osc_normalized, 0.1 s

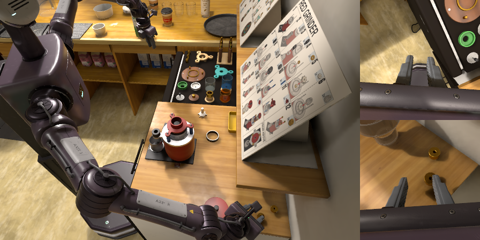R 622 -581 40, 67 27 -69, 37 -93 0, 42. L 489 369 197, 15 8 -99, 50 -87 1, 23. Base. Camera 356 -767 856, 14 64 -76, 95 -29 -7

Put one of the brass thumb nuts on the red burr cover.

[-0.010, -0.034, 0.005, 0.000, 0.000, 0.000, 0.24, 0.000, 0.000, 0.000, 0.000, 0.000, 0.000, 0.59, 0.000, 0.000, 0.000]
